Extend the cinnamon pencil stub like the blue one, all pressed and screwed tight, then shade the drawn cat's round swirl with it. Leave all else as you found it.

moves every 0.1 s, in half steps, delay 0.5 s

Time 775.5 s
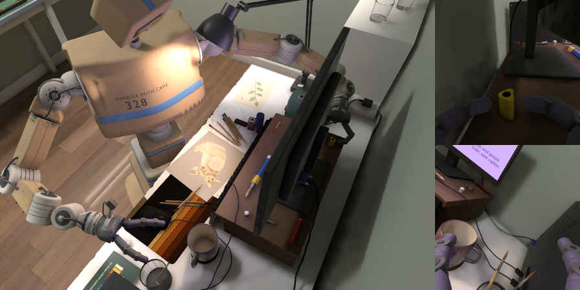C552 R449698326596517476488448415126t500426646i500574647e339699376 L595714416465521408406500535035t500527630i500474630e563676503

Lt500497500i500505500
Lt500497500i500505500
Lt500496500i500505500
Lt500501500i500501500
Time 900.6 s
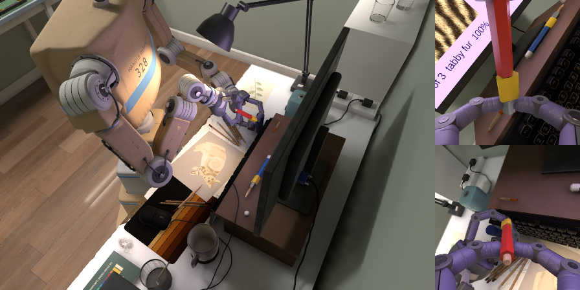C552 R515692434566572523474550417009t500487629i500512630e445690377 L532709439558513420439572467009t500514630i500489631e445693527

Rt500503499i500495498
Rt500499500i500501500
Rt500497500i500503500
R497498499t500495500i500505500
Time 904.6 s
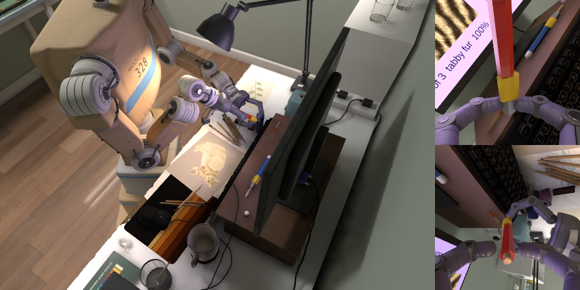C552 R515692435566572523443527578024t500479630i500520631e433694396 L532709439558513420439572467009t500514630i500489631e445693527

hold
R497496499500500500500
hold
hold
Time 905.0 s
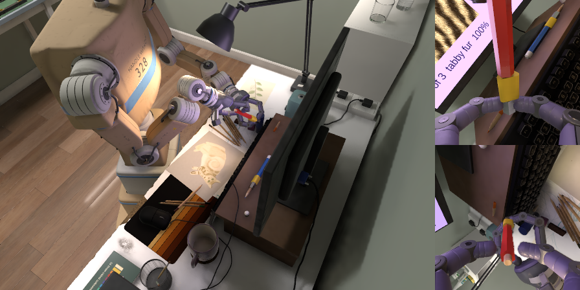C552 R515692435566572523425561526024t500479630i500520631e432694400 L532709439558513420439572467009t500514630i500489631e445693527

R497498499497496499500t500505501i500495500
R497498499493490497500
R497498499493492497500t500505500i500495500
R498498501500500500500t500503500i500495500
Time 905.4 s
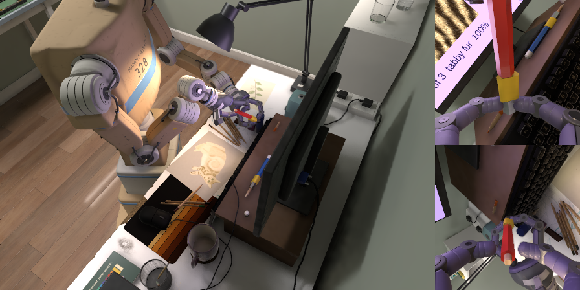C552 R515692435566572523425563519024t500479630i500520631e432694400 L532709439558513420439572467009t500514630i500489631e445693527

R498498501516518506500t500503500i500495500
R498496501532536513500t500503500i500499500
R497496499550554518500t500507495i500487492
R497498499563570521500t500515488i500475480
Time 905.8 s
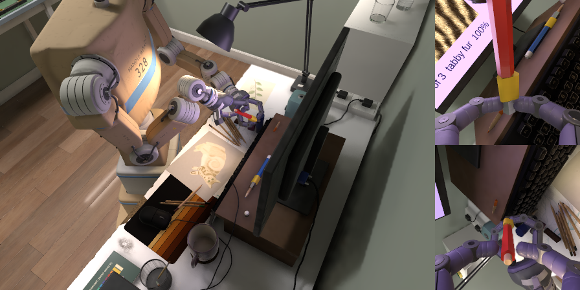C552 R515692434565572524425564515017t500483630i500517631e432694401 L532709439558513420439572467009t500514630i500489631e445693527

R497498499570576524500t500520482i500467470
R498496501570578524500t500520484i500468472
R498496501573580525500t500522483i500467471
R497496499571578526500
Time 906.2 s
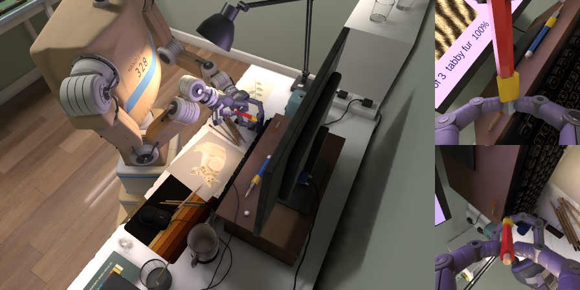C552 R515692435565572524425558530011t500486631i500513631e432694400 L532709439558513420439572467009t500514630i500489631e445693527

R497496499573578525500i500466471
R498496501571578526500
R498498501573580525500
R497498499574580526500
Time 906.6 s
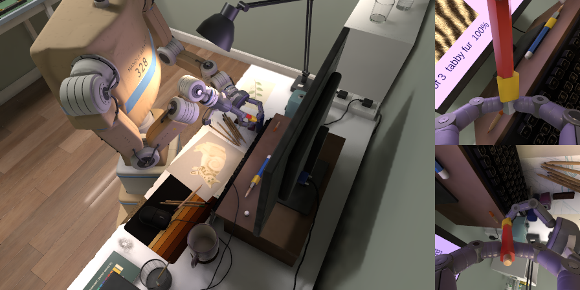C552 R515692435565572524449519584008t500487629i500512630e433694396 L532709439558513420439572467009t500514630i500489631e445693527

R499498498573580525500
R497496499571578526500
R497496499571578526500
R498498501572580527500
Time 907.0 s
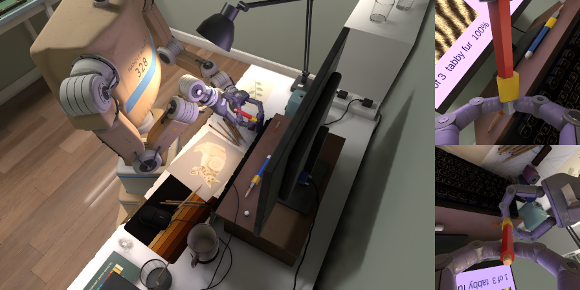C552 R515692435566572524502467594008t500487630i500512631e435694392 L532709439558513420439572467009t500514630i500489631e445693527

R497498499571578526500
R497498499571578526500
R497498499573580525500
R498498501571578526500
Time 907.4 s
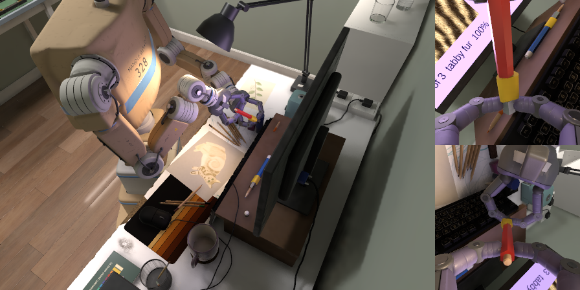C552 R515692435566572524555433550008t500487630i500512631e437694388 L532709439558513420439572467009t500514630i500489631e445693527

R498498501573580525500
R498498501570576524500
R497498499559564522500
R497496502544548517500
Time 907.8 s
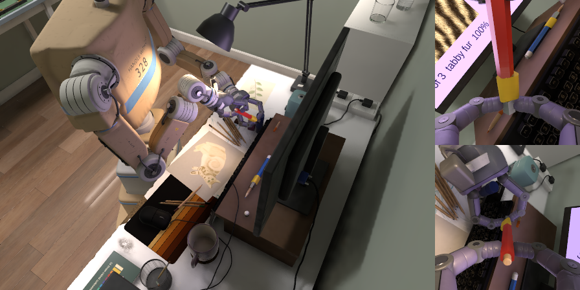C552 R515692434565572524576439476008t500487630i500512631e439693385 L532709439558513420439572467009t500514630i500489631e445693528

R497496502525528510500
hold
hold
hold
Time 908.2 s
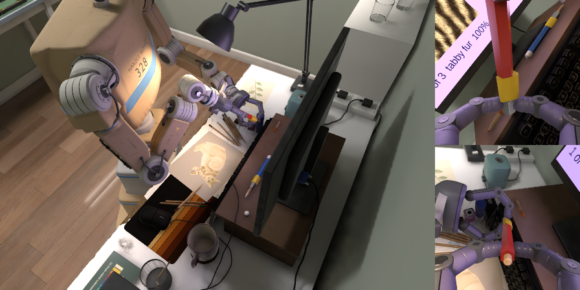C552 R515692434566571523552480417008t500488630i500512631e441692380 L532709439558513420439572467009t500514630i500489631e445693528

R498498501530532509500
R498498501558562520500
R498498501571578526500
R497498502567574523500
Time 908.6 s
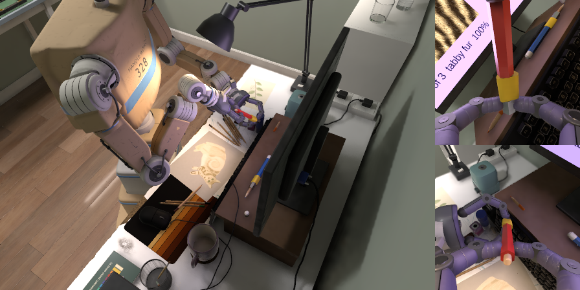C552 R515692434565572523532502405008t500488630i500512631e442691380 L532709439558513420439572467009t500514630i500489631e445693528

R498496501543548515500
hold
hold
hold
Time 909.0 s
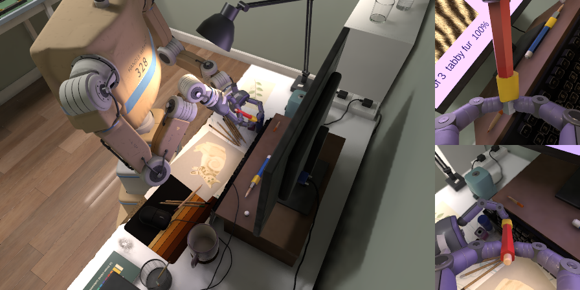C552 R515692434565572524511522403008t500488630i500512631e443691379 L532709439558513420439572467009t500514630i500489631e445693528

R497498499499498498500
R497498499496494498500
R498498501493494497500
R497496502493494497500
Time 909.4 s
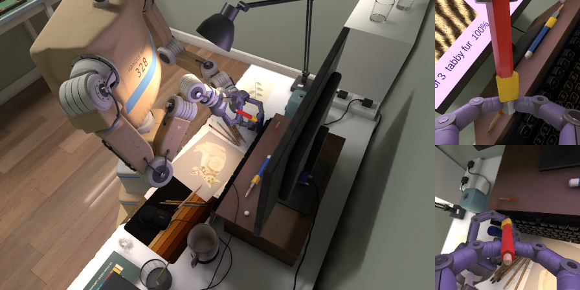C552 R515692434565572523474550418008t500488630i500512631e445690377 L532709439558513420439572468009t500514630i500488631e445693528

hold
hold
hold
R498498501
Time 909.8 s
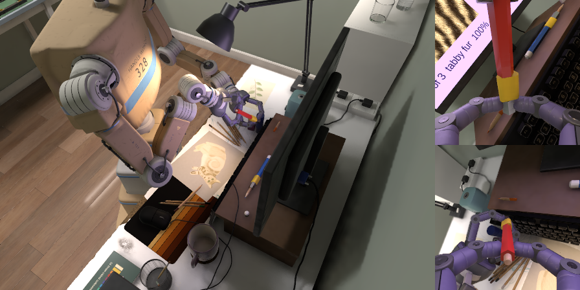C552 R515692434565572524477549416008t500488630i500512631e445690377 L532709439558513420439572468009t500514630i500489631e445693528

Rt500517488i500472479
Rt500506496i500489494
Rt500499500i500501500
Rt500497500i500503500
Rt500495500i500505500
Rt500492500i500507500
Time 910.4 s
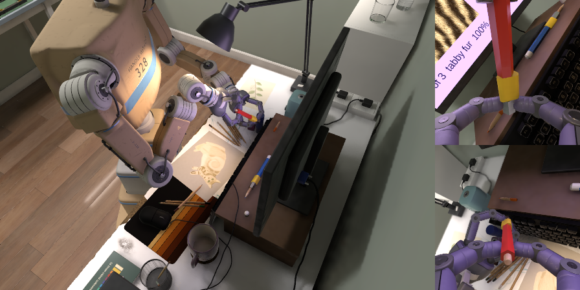C552 R515692434565572523479547414008t500488630i500512631e445690377 L532709439558513420439572467009t500514630i500489631e445693527

Rt500495500
Rt500498500i500503500
hold
Rt500501500
hold
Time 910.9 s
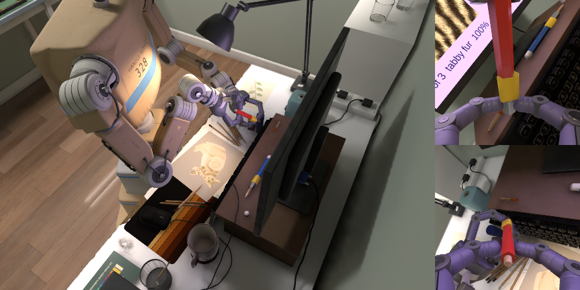C552 R515692434566572523479547414017t500483630i500516631e445690377 L532709439558513420439572467009t500514630i500489631e445693527

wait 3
R498496501497496499500
R498496501484482494500
R497498502469466489500
R496498500450446482500
R496498500436430477500
R498498501432424475500
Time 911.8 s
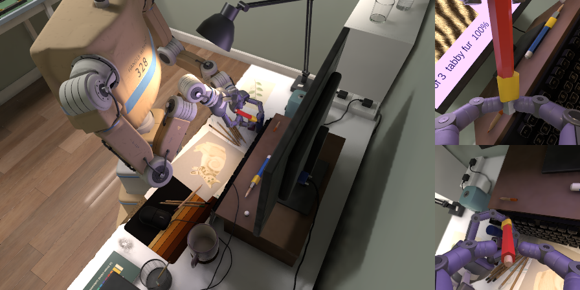C552 R515692434566572523479547414024t500480630i500520631e445690377 L532709439558513420439572467009t500514630i500489631e445693527

R498496501430422476500
R498498501429422474500
R498498501429422474500
R497498499429424474500
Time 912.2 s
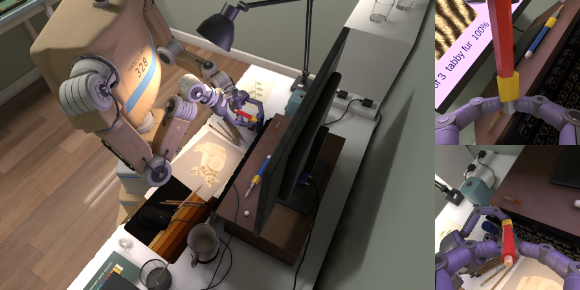C552 R515692434565572524503529404024t500480630i500520631e444691378 L532709439558513420439572467009t500514630i500489631e445693527

R497496499430424476500
R498496501430422476500
R498498501429422474500
R497498502429422474500
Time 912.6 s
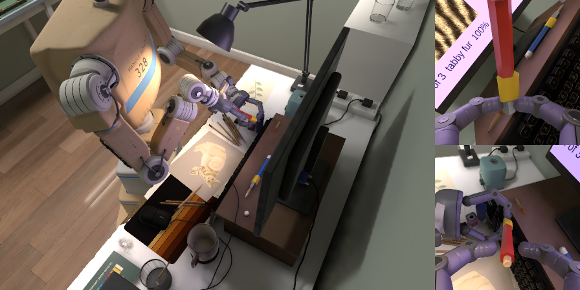C552 R515692434565572524555477420024t500480630i500520631e441692382 L532709439558513420439572467009t500514630i500489631e445693527

R497498499428420473500
R497498499429422474500
R497498499432426475500e490504525
R498496501441436478500
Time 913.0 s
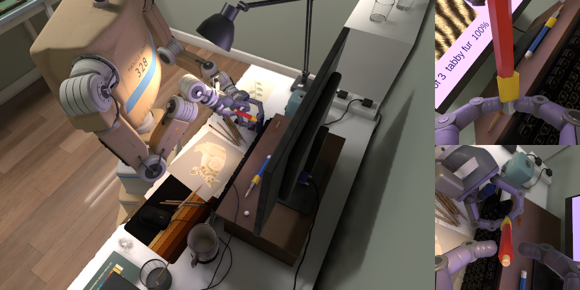C552 R515692434565572524576438480024t500480630i500520631e439693385 L532709439558513420439572467009t500514630i500489631e445693527

R498496501455452486500
R498498501474472493500
R497498499491490496500
hold
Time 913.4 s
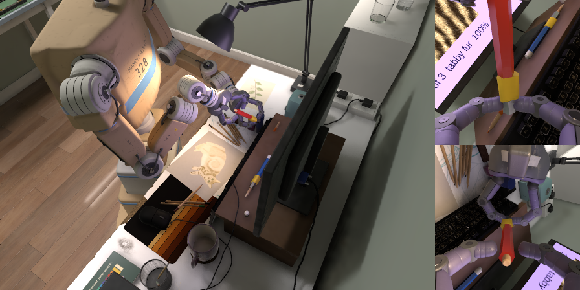C552 R515692434566572524553434552024t500480630i500520631e436694388 L532709439558513420439572467009t500514630i500489631e445693527

hold
R497496499502498499500t500504500i500494499
R499498498503496501500
Rt500504500
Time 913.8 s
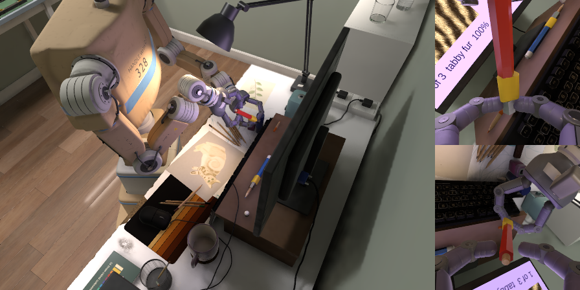C552 R515692435565572524522452585024t500480630i500520631e435694392 L532709439558513420439572467009t500514630i500489631e445693528

R497498499t500503500i500495500
Rt500503500i500495500
Rt500503500i500498500
Rt500503497i500493496
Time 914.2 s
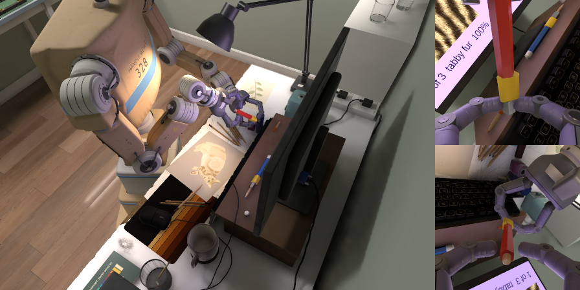C552 R515692434565572524520453586021t500481630i500519631e434694392 L532709439558513420439572467009t500514630i500489631e445693528

Rt500512491i500480486
Rt500519485i500470474
Rt500520484i500469472
Rt500522484i500467472
hold
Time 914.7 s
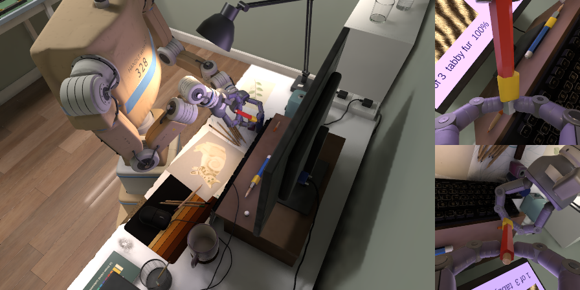C552 R515692434565572526519452585011t500486630i500513631e433695395 L532709439558513420439572467009t500514630i500489631e445693528

Ri500467471
hold
R497496499504504502500
R497496499528530511500
R497496499553560520500
R497496499569576527500
R497498499567574526500
R497498499542548518500
R497496499517520508500
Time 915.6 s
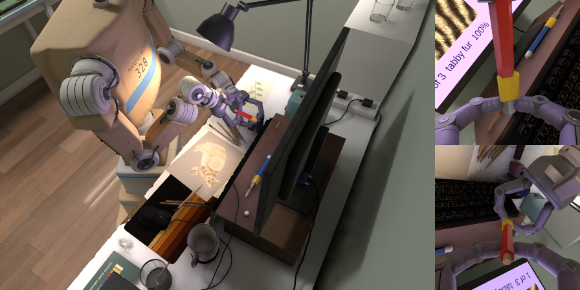C552 R515692434565572526520451585008t500487629i500512630e433695395 L532709439558513420439572467009t500514630i500489631e445693527

R498496501
hold
R497498499503502501500
R497498499509510504500
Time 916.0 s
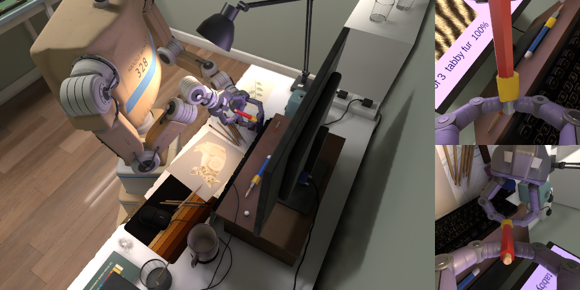C552 R515692434565571526560431540008t500487629i500512630e434695392 L532709439558514420439572468009t500514630i500489631e445693528

R497496499516518506500
R497496499520524509500
R497496499520522509500
R497498499513516506500
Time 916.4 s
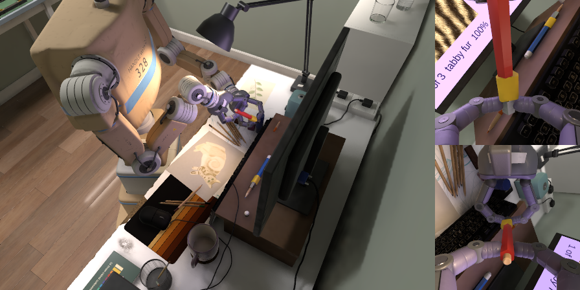C552 R515692434565572526565430529008t500487630i500512630e434695391 L532709439558514420438572468009t500514630i500488631e445693528

hold
hold
hold
R497496499494494499500
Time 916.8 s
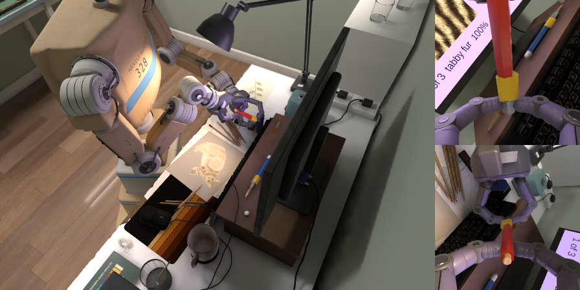C552 R515692434565571526570431516008t500487630i500512631e434695391 L532709439558514420438572468009t500514630i500488631e445693528

R497496499488486496500
R498498501484482494500
R498498501484482494500
R497496499490488495500
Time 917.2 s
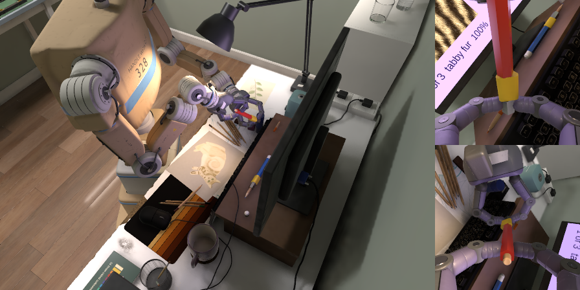C552 R515692434565572526572431508008t500487630i500512631e435694390 L532709439558514420438572468009t500514629i500488631e445693528

hold
hold
hold
Rt500512493i500480487
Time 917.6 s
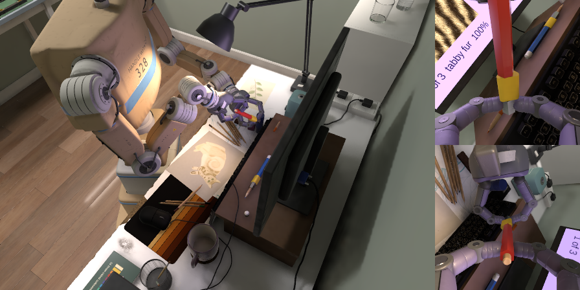C552 R515692434565572526569430519008t500487630i500512630e434695391 L532709439558514420438572468009t500514630i500489631e445693528

R498498501498500501500t500501500i500499500
Rt500498500i500502500
Rt500496499i500504500
Rt500494499i500507499
Rt500494500i500506500
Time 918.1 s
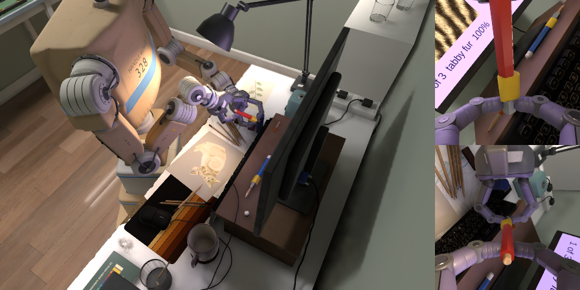C552 R515692434565571526567430525008t500487630i500512631e434695391 L532709439558513420439572467009t500514630i500489631e445693527

hold
Rt500500501i500501500
Rt500501500
hold
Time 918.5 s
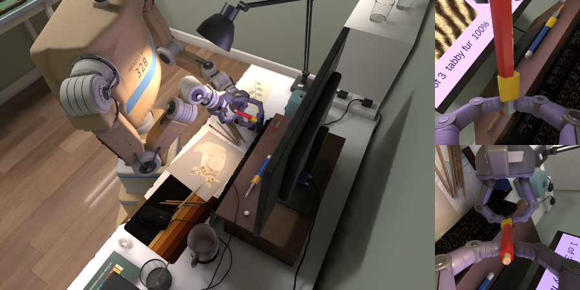C552 R515692434565572526567430526013t500484630i500514631e434695391 L532709439558513420439572467009t500514630i500489631e445693527

Rt500501500
hold
hold
R490490499
R482482495
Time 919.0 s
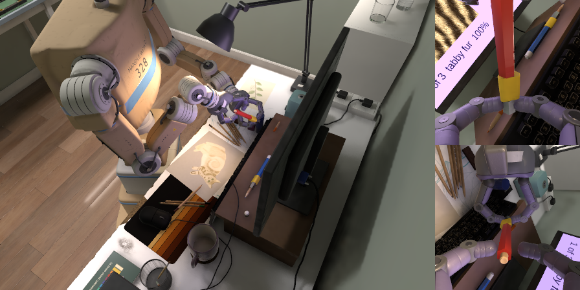C552 R515692434565572526567430526022t500480630i500519631e434695391 L532709439558513420439572467009t500514630i500489631e445693528

R476472492
R476468489499500498500 L496498500499500503500
R495474482488496493500 L484498505495500510500
R519486474475490487500 L470500509490500521500
R539498472462482482500 L456502514484500531500
R551506477453478478500 L448506515480500543500
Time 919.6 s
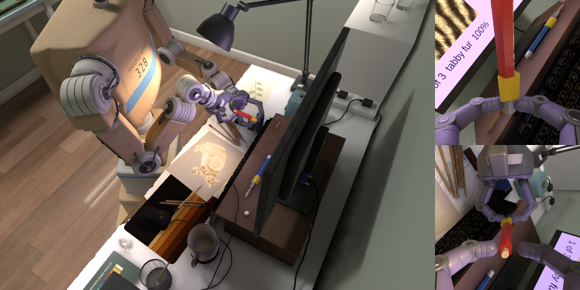C552 R513690433565572526567430526022t500481630i500519631e434695391 L532709439558513420439572467009t500514630i500489631e445693528

R553512483451474479500 L448506515478500547500
R547516489450472482500 L453506511479500549500
R541522497453470485500 L459504510481500548500
R542526502451468486500 L465504508480500546500
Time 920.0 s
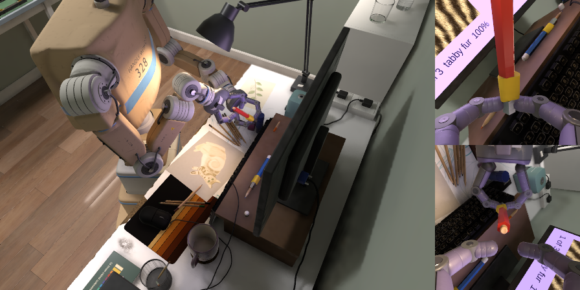C552 R514686429568570521561430537022t500481630i500519631e436694389 L528710440557515419432564464009t500514630i500489631e443694528

R540528507454464491500 L475502509484500539500
R538528511457462496500 L483500506488500526500
R536528515461458501500 L489498505494500516500
R537524517462454508500
